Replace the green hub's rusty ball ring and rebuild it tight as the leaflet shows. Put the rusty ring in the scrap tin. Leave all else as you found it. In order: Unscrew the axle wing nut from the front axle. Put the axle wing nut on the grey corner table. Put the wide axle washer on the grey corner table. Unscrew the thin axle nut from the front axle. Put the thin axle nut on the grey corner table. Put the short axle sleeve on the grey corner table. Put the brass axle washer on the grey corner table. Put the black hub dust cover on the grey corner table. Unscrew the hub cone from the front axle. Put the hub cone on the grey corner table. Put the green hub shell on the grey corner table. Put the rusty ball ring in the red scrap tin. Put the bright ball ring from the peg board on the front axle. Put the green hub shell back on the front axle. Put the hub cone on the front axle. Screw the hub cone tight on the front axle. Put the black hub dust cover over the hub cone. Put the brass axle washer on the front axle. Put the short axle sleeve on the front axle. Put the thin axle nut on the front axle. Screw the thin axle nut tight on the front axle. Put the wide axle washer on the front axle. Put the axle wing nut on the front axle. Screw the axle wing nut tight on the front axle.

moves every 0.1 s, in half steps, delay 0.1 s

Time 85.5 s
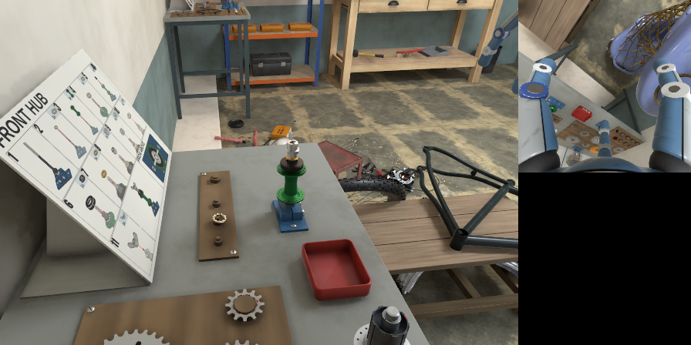C532 R609545401500600501537501407142t500418647i571541647m429541647e677476357

hold
B503496500
B510487500
B520475500
B528464499
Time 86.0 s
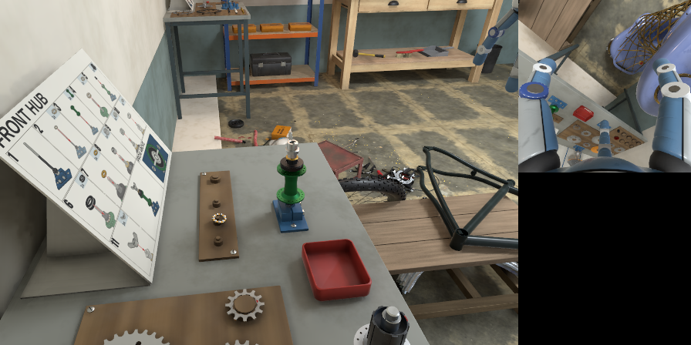C532 R605545403500600501537501407142t500418647i571541647m429541647e675476359

B533457499
B535455499
B534456499
B531461499
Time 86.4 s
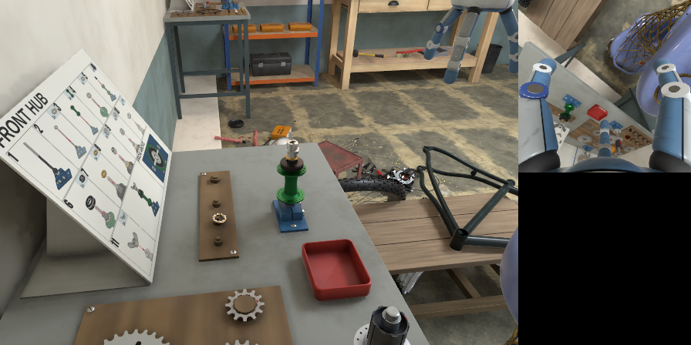C532 R586545415500600501536501407142t500418647i571541647m429541647e657476369

B523471500
B514483500
hold
hold
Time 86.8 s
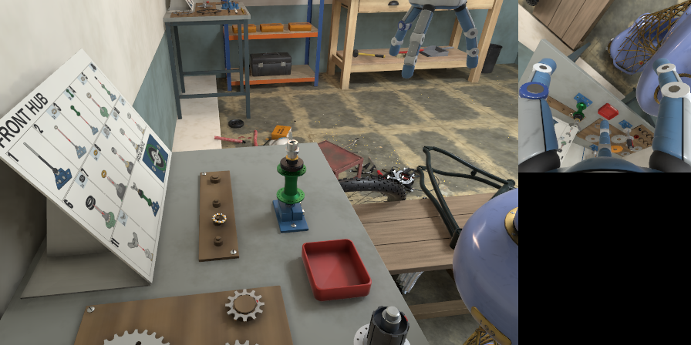C532 R574545421500600500536500407142t500418647i571541647m429541647e643476377

hold
hold
hold
hold
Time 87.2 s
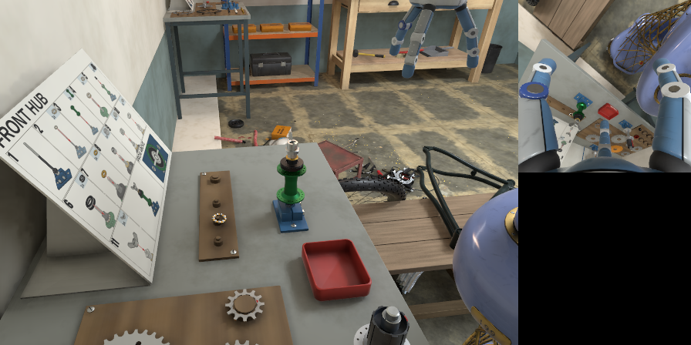C532 R574545421500600501536500407142t500418647i571541647m429541647e642476377

hold
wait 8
R498500501
R491498499
R480496498500502500500e495504515
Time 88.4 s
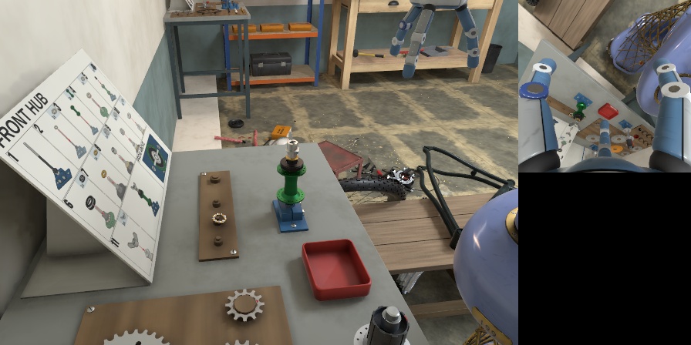C532 R574545421500600500536500407142t500418647i571541647m429541647e643476377

R465494495501504502500e492508529
R451492492501504502500e486510540
R436490485501506502500e475510549
R424490479501508502500e466512555
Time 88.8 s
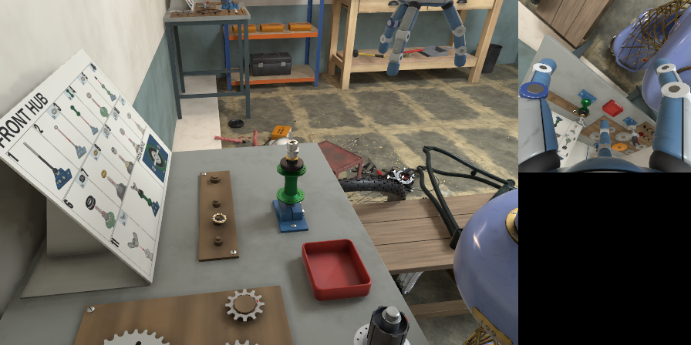C532 R566543420499600501534501406142t500418647i571541647m429541647e640477382

R415490472499508503500e455514559
R410492466499510503500e445516561
R406494456499510503500e436518559
R405496448501510502500e427518554
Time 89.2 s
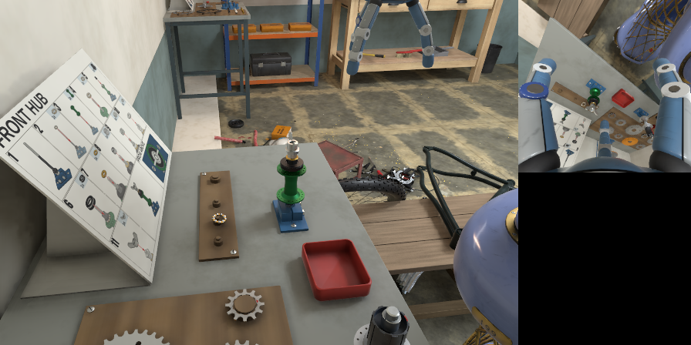C532 R548541413498600500527501404142t500418647i571541647m429541647e630479394

R406498439500510500500e419520546
R413500436498510501500e417518536
R421502433498510501500e419518529
R432504435500510500500e426516520
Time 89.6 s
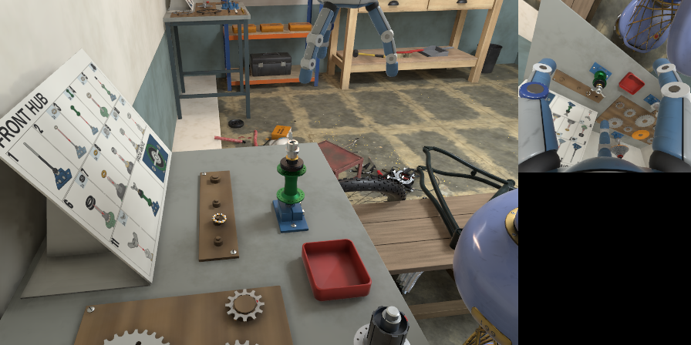C532 R530541401499600500520500402142t500418647i571541647m429541647e614483403

R443504441500508500500e434514512
R458504450500506500500e448510504
R470502463500504500500e462508503
R482502477e477506501
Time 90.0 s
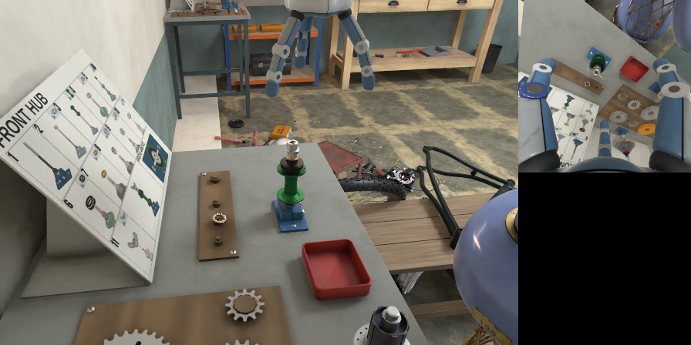C532 R519542389500600500514500401142t500418647i571541647m429541647e599485406

hold
hold
hold
R500520500t500505500i496498500m504498500
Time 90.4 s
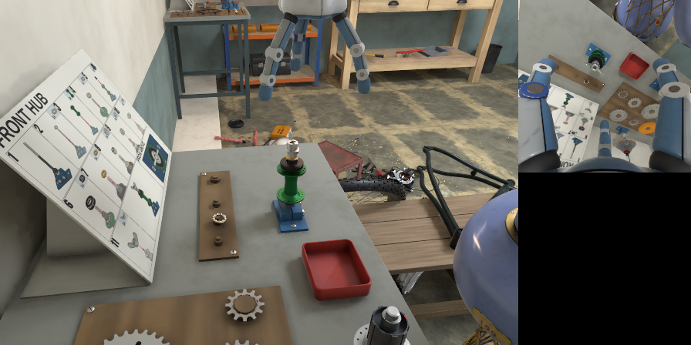C532 R518542387500600500514500401142t500418647i571541647m429541647e596486406

R500542500t500510500i491495500m509495500
R502554499t500511500i490494500m510494500
R502554499t500510500i491495500m509495500
R502550499t500507500i491495500m509495500
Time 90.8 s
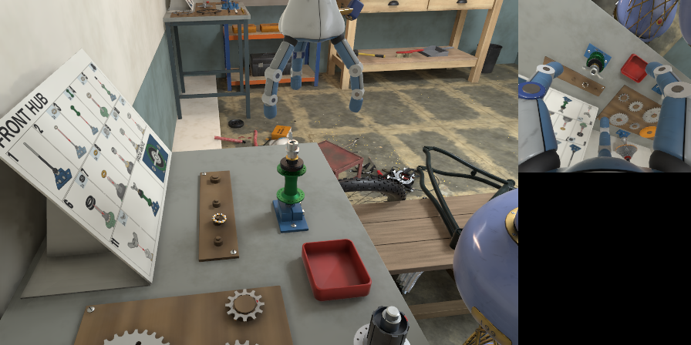C532 R518551387500600500514500401125t500429647i561535647m439535647e596488407

R500546500t500506500i491495500m509495500
R500534500t500505500i491495500m509495500
R500518500t500506500i491495500m509495500
R500506500t500507500i491495500m509494500
